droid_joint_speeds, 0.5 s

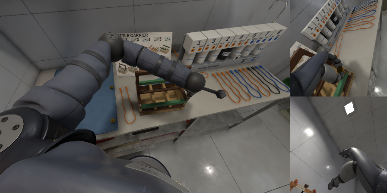R joints 137 20 -66 101 22 -77 69, 418 18 907, 98 20 -2, 1 5 100, 96, tips 15 -12 123, 21 106 124, 4 106 125, -13 107 122, -28 104 102. L joints 87 14 -104 100 47 -75 93, 531 -38 155, 0 0 -100, -100 7 0, 19, tips 15 -29 125, 24 -62 125, 7 -63 125, -10 -42 58, -22 -41 52. Torso joints 743. Base. Head 25 55. Camera 116 30 644, 52 24 -82, 42 -91 0

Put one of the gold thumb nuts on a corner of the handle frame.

[0.00, 0.00, 0.00, 0.00, 0.00, 0.00, 0.00, 0.00, 0.000, 0.000, 0.000, 0.000, 0.000, 0.000, 0.000, 0.000, 0.000, 0.000, 0.000, 0.000, 0.000, 0.000, 0.000, -0.04, -0.01, -0.03, -0.02, -0.04, 0.03, 0.02, 0.96, 0.000, 0.000, 0.000, 0.000, 0.000, 0.000, 0.000, 0.000, 0.000, 0.000, 0.000, 0.000, 0.000, 0.000, 0.000, 0.000, 0.000, 0.000, 0.000, 0.00, 0.00]
